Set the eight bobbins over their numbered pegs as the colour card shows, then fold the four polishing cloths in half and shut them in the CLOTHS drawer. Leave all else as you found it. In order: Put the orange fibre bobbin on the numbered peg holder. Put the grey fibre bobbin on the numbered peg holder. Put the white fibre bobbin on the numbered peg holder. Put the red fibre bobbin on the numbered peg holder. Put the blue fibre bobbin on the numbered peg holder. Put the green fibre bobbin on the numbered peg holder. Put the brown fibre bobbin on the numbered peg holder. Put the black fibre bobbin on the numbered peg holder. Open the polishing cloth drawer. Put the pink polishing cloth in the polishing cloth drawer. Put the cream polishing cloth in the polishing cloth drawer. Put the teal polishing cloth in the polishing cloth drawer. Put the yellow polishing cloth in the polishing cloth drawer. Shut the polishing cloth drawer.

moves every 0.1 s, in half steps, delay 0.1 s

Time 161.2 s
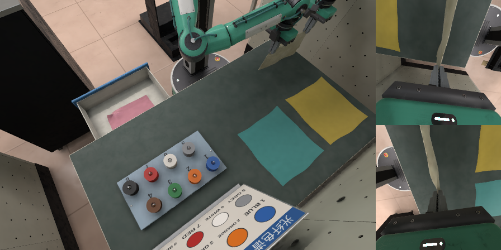C565 R585661417500600500557500418003e498624390 L630661448500600500443500582002e680601527

B500498500
B499492500
B497483500
R493498498500500500500 L493498498 B496474501
B494466501
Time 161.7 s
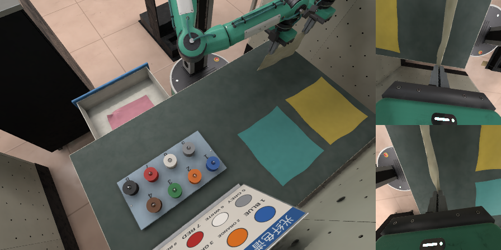C565 R583661416500600500557500418003e495624388 L628661447499600500443500582002e677601525

B493459500
B492452500
B492445501
B490440501
B489435501
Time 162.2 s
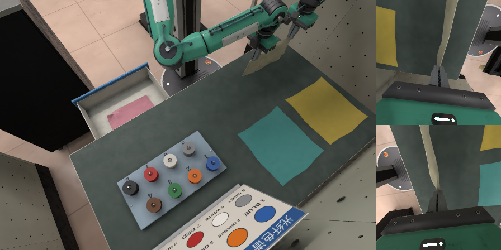C565 R562661406500600500557500418003e475623379 L607661438500600500443500582002e656601516

B489432501
B489429501
B488427501
B488426501
B488427500
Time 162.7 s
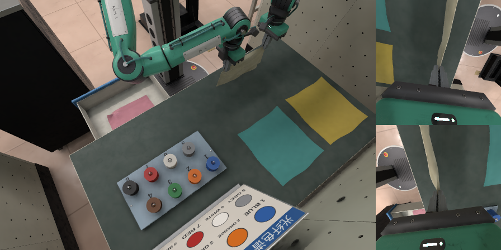C565 R529661392500600500557500418003e443623364 L575661423500600500443500582002e624601502

B489429500
B489431501
B490436501
B490440500
B491446501
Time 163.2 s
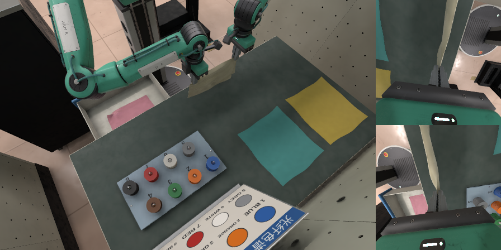C565 R496661376500600500557500418003e410623348 L541661407500600500443500582002e590601487

B492452501
B493459501
B495467500
B496475500
B497483500
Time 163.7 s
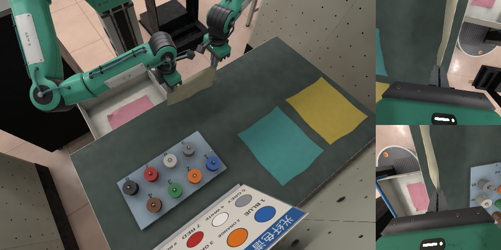C565 R474661366500600500557500418003e388623338 L519661398500600500443500582002e569601477

B498492500
hold
hold
hold
hold
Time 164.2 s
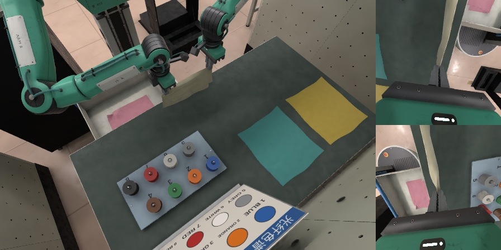C565 R470661364500600500557500418003e384623336 L516661396500600500443500582002e564601475

hold
R483498498e489484489 L483498498
R470500498e474472480 L470498498
R455500494e458476479 L455500494
R444500493 L444500493
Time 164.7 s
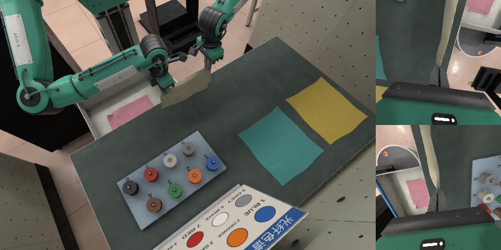C565 R468661364500600500557500418003e381621334 L513661396500600500443500582002e564602473

R431500490 L431500490
R423500489 L423498489
R419500490 L417500488500502500500
R417500488500502500500 L417500488
R417500488 L417500488
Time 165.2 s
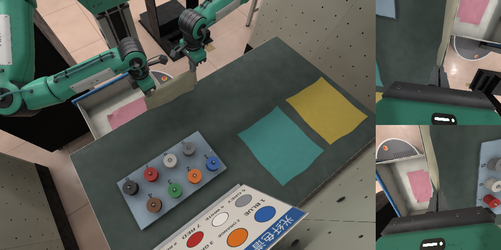C565 R451661362500600500557500418003e364619332 L496661393500600500443500582002e559607461

R419502490 L419500490
R419502490 L419500490
R420502489 L419500490
R417502488 L420502489
R420506489 L422506487e452514438
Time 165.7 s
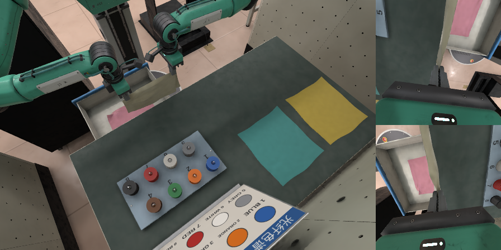C565 R429662359501600500557500418003e341614333 L475661390500600500443500582002e549612445

R424514483 L424514483500502500500
R428524480 L428524480
R436534476 L436536476
R443544476 L443544476
R454556477 L454556477
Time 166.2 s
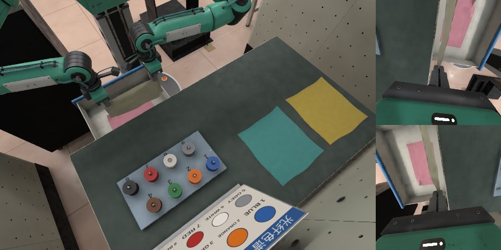C565 R410667354500600500557500418003e319607340 L455667385501600500444500583002e536618431

R466566479498502501500 L464564480
R479570486 L480570488
R491568492 L491570492
R498560497 L500562497
R502550499 L502550499
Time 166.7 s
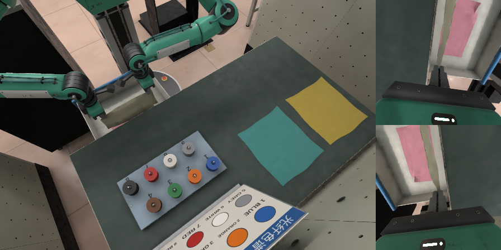C565 R402684349500600500556500417003e312608344 L447684380500600500444500583002e527626428

R503538500 L503538500
R503526500 L501526502
R501514502 L501512502
hold
hold
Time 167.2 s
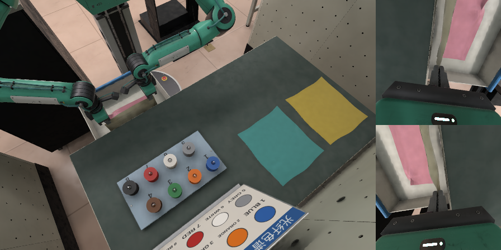C565 R402694348500600500556500417003e314612345 L448693379500600500444500583002e525629430

R500496503 L500498503
hold
hold
R502496503 L502498503
L504498505
hold
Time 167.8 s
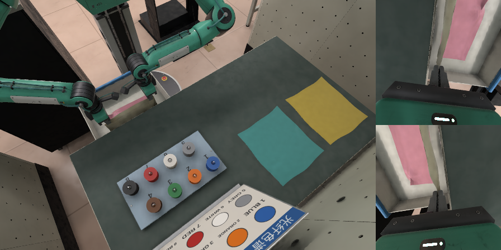C565 R402693348500600500556500417003e314612345 L448693379500600500444500583002e525630430

hold
hold
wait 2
R501506504 L500506503
R499514506 L498514504
R498522507 L498524507
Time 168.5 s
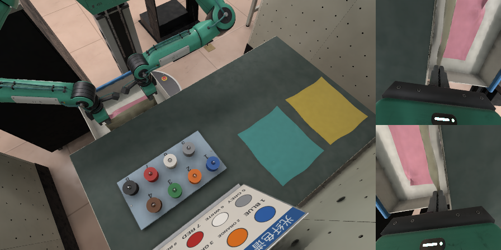C565 R402694348500600500556500417003e314612345 L448694379500600500444500583002e525630430

R498528507 L498528507
R495534509 L495534509
R494538512499500498500 L494538512499500498500e491512505
R493538513498500497500 L491540515496500498500e491512505
R491540517495500496500 L491540517495500496500
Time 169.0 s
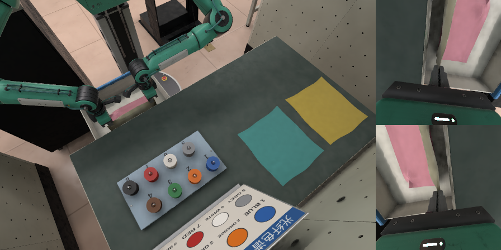C565 R401703350501600500556499417003e314615347 L447703381501600500444501583002e523633432

R488538520494500495500 L489538521495500496500
R486536524492500493500 L487536523492500496500
R486532524491500495500 L486534524491500495500
R486532524491500495500 L484534525491500495500
R485532527492500496500 L484532525494500495500
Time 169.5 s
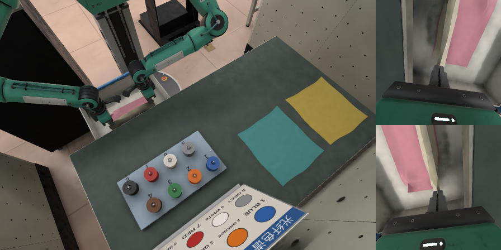C565 R398713355505600493556492418003e312619350 L443713386505600493444508582002e520638434

R482532526494500495500 L484532525494500495500
R484530528494500495500 L482530526494500495500
R481530528492500493500 L482530529492500496500
R482528529491500495500 L481528530492500496500
R481528530492500496500 L481528530492500496500
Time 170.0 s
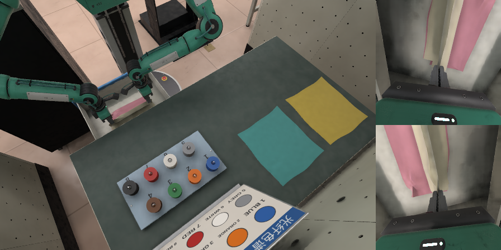C565 R393722362509599487556484418003e309622355 L439721393509599487444516582002e516643437

R482526529494500495500 L481526530494500495500
R481524530494500495500 L483524531494500495500
R479522532495500496500 L482522532494500495500e482514506
R481520530495500496500 L481520530494500495500
R484516525495500496500 L482516526
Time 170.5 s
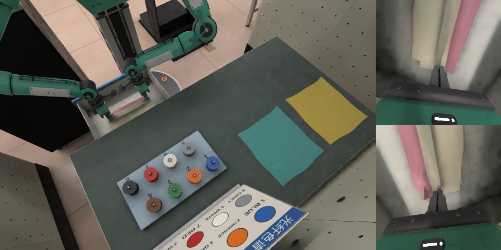C565 R388728369513597482555477420003e306625360 L434728400513597481445523580002e511649441

R487512523496500498500 L484514522496500498500
R489508519496500498500 L489510516
R493506513 L493506513
hold
R500500503 L499500506
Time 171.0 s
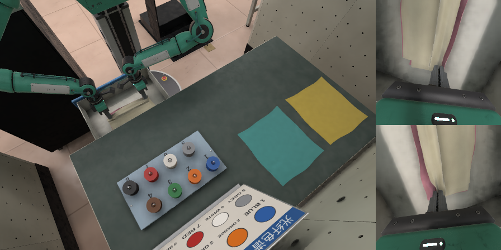C565 R385731374515597479555474420003e304626363 L431731405514597479445525580002e508652442

hold
L501500502499500498500
hold
hold
hold
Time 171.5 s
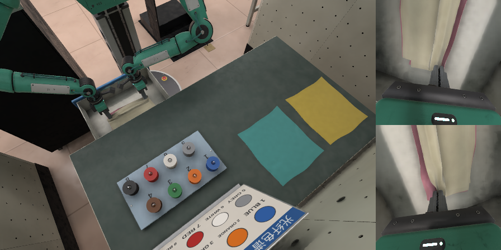C565 R385732374515597479555474420003e304626363 L431731405515597479446526580002e508652443

hold
hold
R501500502
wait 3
R496500505501500502500 L498498507501500502500
R493500511 L495498509502500503500
R493498513504500502500 L493498513504500502500
R491498515505500504500 L491500515504500502500
R491498512 L493500513504500502500
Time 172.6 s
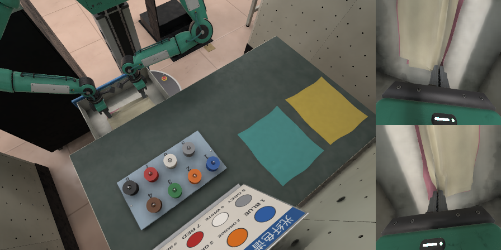C565 R384732375514597481555476420003e304626364 L429731407514597481445523580002e508652443

R493498511502500503500 L493498511502500503500
L496498508502500503500
hold
hold
hold
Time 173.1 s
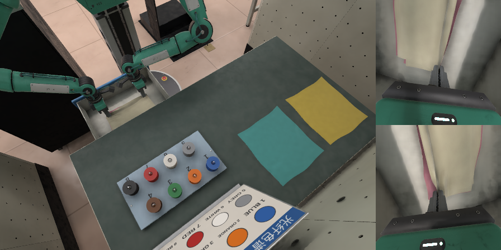C565 R383732377512598483555479419003e304626363 L428731408512598483445520581002e508653444

R500498503500500500530 L501498502500500500530
hold
hold
hold
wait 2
R498488507498500497500 L496486505496500498500
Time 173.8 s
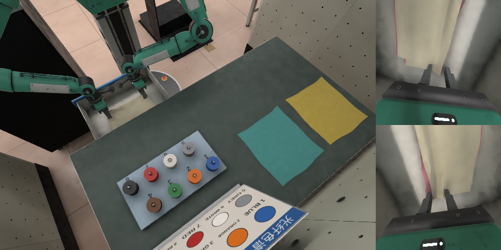C565 R383732377512598483555479419033e304626363 L428731408512598483445520581032e508653444

R495474509495500496500 L495474509494500495500
R493460511 L493460511
R497450510499500498504 L495452509499500498504e507488487
R499440506501500502500 L499440506501500502500
R500432503504500505508 L500432503504500505504
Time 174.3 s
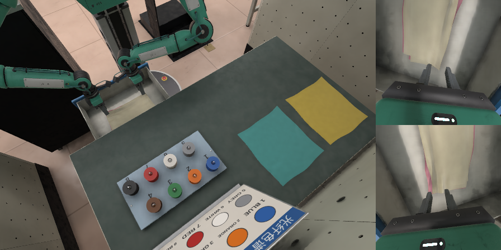C565 R382723379514597481555476420037e301622364 L427722410514597481445524580036e508652443

R500422503506500505500 L500422503506500505500
R500414503508500504505 L500416503509500505505
R500408503509500505500 L500410503509500505500e516476478
R503406500509500508503 L503408500509500505503
R511408494509500508500 L511408494509500505500
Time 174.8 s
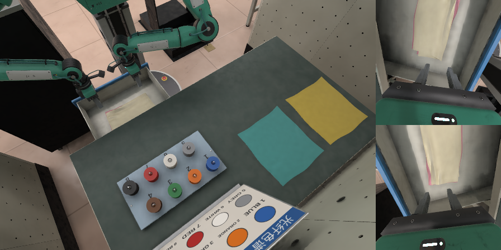C565 R382702379509599487556484418049e297611360 L427701410509599487444516582049e512647439

R521414488509500505500 L521414488511500507500
R541430478508500507500 L541430478509500505500
R558444467508500507500 L558444467506500505500
R572460459506500505500 L570460460505500504500
R575470457505500504500e563532461 L575470457505500504500
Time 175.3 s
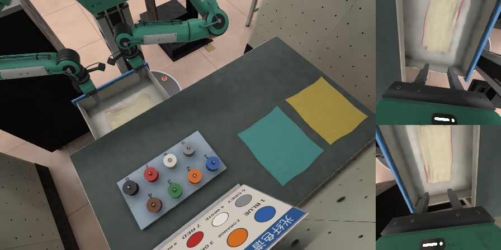C565 R391683373504600495556494418049e301608354 L437683404504600495444506583049e521639436

R575474457505500504500 L575476457505500504500
R575474457 L575476457505500504500
R577476455502500503500 L576478454
R578480454502500503500 L577482453501500502500
R579486451 L577486453501500502500
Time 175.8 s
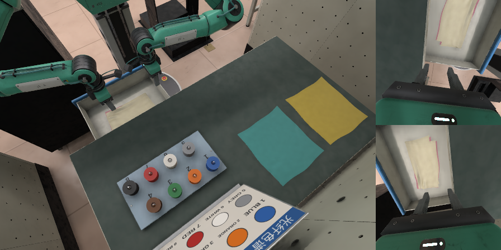C565 R411677360500600499556499417049e318616345 L456677391501600499444501583049e534629439

R577490453 L579490451
R577492453500500500500 L576492451e528466506
R577492450 L576494448500500500500
R577494450 L576494448
R577494450 L577496450
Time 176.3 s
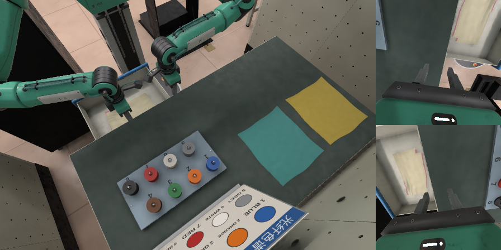C565 R431675347500600500557500417049e337621338 L476675377500600500444500583049e542621442

R577494450 L577494450
R577494450 L577494450
R577494450 L576496448
R576494451 L575496449
R576494451 L575494449
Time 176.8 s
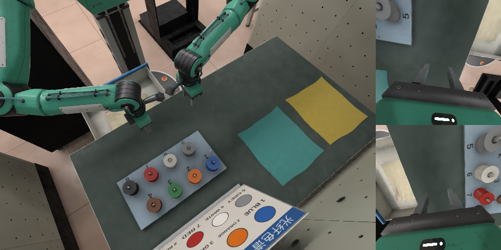C565 R451675333500600500556501417049e357623335 L496674363500600500444500583049e546616442

R574496452 L573494451
R572494452 L570496453
R565494457 L565494457
R559494462 L559494462e494480477
R553496467 L551496465
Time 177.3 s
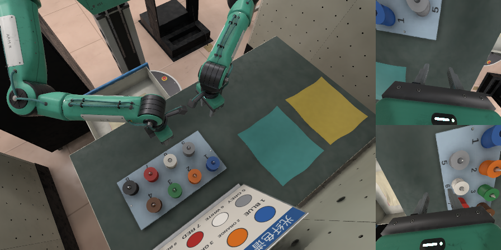C565 R470674320500600500556501417049e376621333 L515673350500600500444500583049e546612439

R542496472 L543496471
R534496476 L534496479
R526496482 L528496483
R521496488 L520496487
R511498494
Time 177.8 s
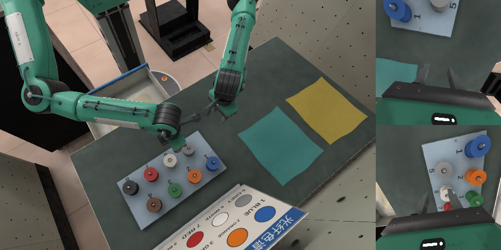C565 R480673313500600500556500417049e389618334 L525673344500600500444500583049e544609435

L502498499
hold
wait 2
R498498501
hold
R496496501
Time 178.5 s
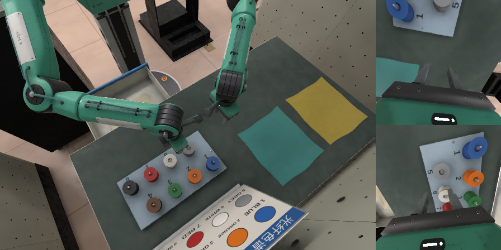C565 R481674312500600500556500417049e390617335 L525673343500600500444500583049e544608434

hold
hold
hold
B501502500
B506508500
B512517500
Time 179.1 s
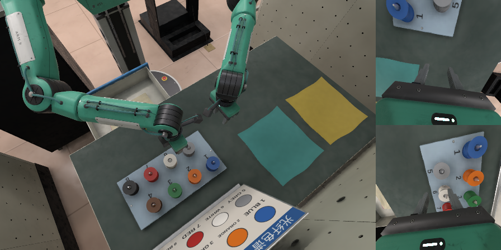C565 R481673312500600500556500417049e390617334 L525673343500600500444500583049e544608434

L504500502 B519526500
B524534500
B530542500
B534548500
R500498503 B538552500
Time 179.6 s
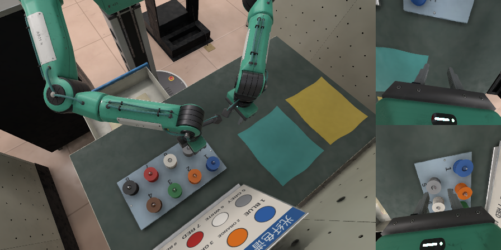C565 R498673312500600500556500417049e408617334 L543673342500600500444500583049e562608434

B539555500
B541558500
B541558500
B540555500
B537552500
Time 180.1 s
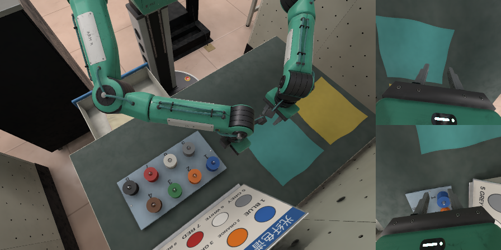C565 R534674311500600500556500417049e443617333 L578673342500600500444500583049e597608433

B534548500
B529541500
B524534500
B518526501
B512517501
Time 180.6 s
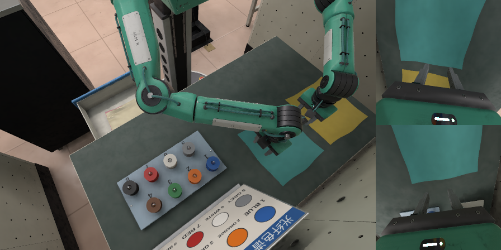C565 R563674311500600500556500417049e472617333 L608673341500600500444500583049e626608433

B506507500
hold
hold
hold
hold
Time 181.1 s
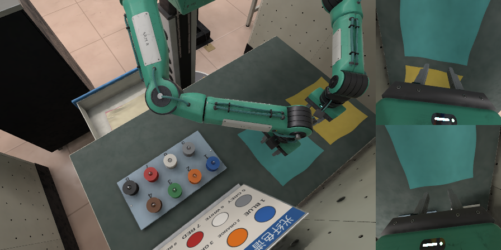C565 R567673310500600500556500417049e477617332 L612673341500600500444500583049e631608432

hold
hold
hold
R497506502 L498506501
R498514501 L500514500
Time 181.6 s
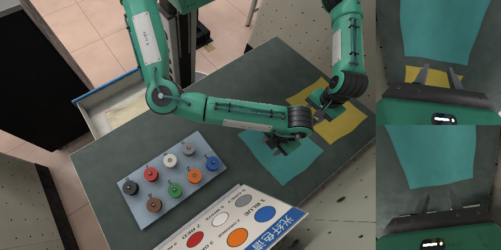C565 R568673310500600500556500417049e477617333 L612673341500600500444500583049e631608432

R500526500 L502526499
R500530500 L502530499
R497536500 L503536500
R497536500 L503536500
R497538500 L502536499
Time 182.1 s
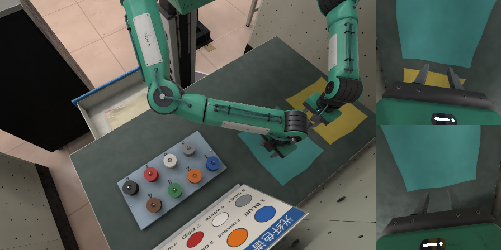C565 R568680310500600500556500417049e478620334 L613680340500600500444500583049e629611432

R500536500 L502536496
R500536500 L503536498
R500536500 L502536499
R498536501 L502536499
R498536501 L500536500
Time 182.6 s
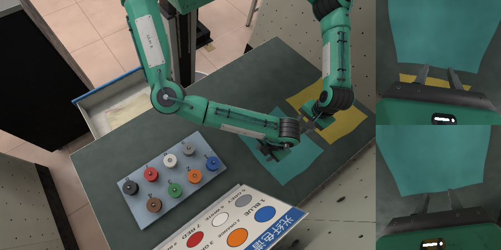C565 R568691309500600500556500417049e479624337 L614690339500600500444500583049e625615430

R497534500 L501534502
R498532501 L501530502
R500524503 L498524501
R500516503 L498516501
R498506501 L498508501
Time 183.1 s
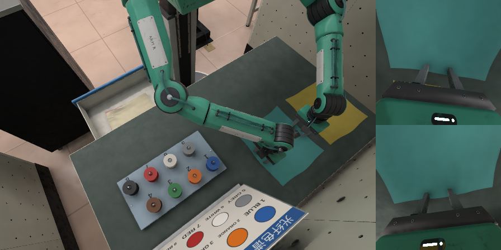C565 R568700309500600500556500417049e481627339 L614699339500600500444500583049e622619429

hold
hold
R498504501500500500495 L498502501500500500495
hold
hold
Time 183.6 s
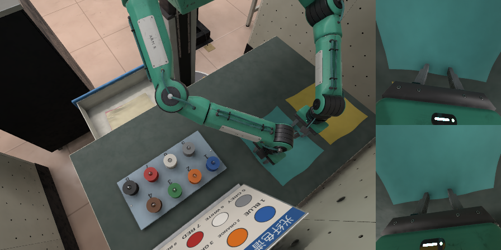C565 R568700309500600500557500418043e482627339 L614700339500600500444500583045e621620429

L500502503
R497504500500500500494 L500502503500498500494
hold
hold
R498504501500502500494 L500502503500500500494
